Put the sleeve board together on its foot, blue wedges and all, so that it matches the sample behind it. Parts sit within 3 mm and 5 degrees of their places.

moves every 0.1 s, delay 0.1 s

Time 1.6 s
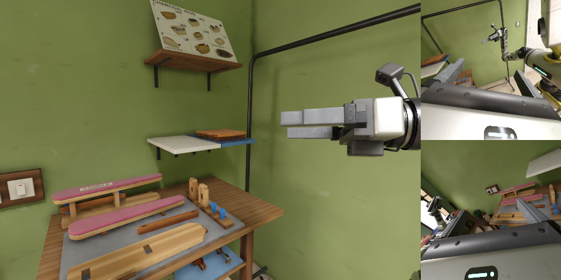C509 R531508332411507545545527585110e590575311 L431500281593507537530543415110e383560228 E467509

R500480500e499480500 L500480500e500480499
R500484500e497484499 L500484500e500483498
R500490500e496491499 L500490500e500489498
hold
hold
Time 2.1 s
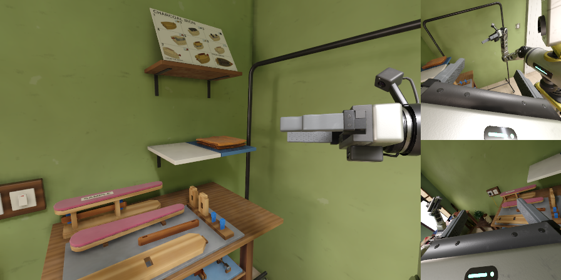C509 R531510332411507545545527585110e588577311 L431502281593507537530543415110e383562227 E467509

hold
hold
hold
B499500498
B495500491
B489500478
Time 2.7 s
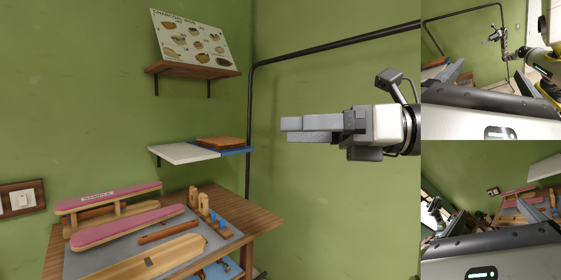C509 R531509332411507545545527585110e589577310 L431502281593507537531543415110e383562227 E467509

R502499499 B482501463
L502499500 B476501451
B471501441
R501500499 L501500500 B467502433
B465503428
